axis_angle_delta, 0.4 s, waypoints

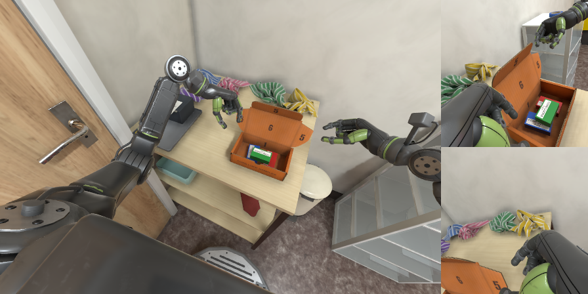R 543 -157 956, 8 84 -53, 100 -10 -1, 21, tips 15 21 124, 16 72 125, 6 43 75, -10 40 66, -22 39 60. L 494 136 951, -25 -38 -89, -72 69 -10, 22, tips 15 -21 124, 15 -72 125, 6 -44 74, -10 -40 66, -22 -39 59. Base. Camera 94 26 1335, 59 22 -78, 35 -94 0

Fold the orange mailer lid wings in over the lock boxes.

right position: 0.0 0.0 0.0; thumb: 0.0 0.0 0.0; index: 0.0 0.0 0.0; middle: 0.0 0.0 0.0; ring: -0.1 0.0 0.0; little: 0.0 0.0 0.0
left position: 1.9 3.3 0.6; rotation: -0.48 0.36 0.80 24.8; gripper: 2.1; thumb: 0.0 0.0 0.0; index: 0.0 0.0 0.0; middle: 0.0 0.0 0.0; ring: 0.0 0.0 0.0; little: 0.1 0.0 0.0
base: 0.0 0.0 0.0
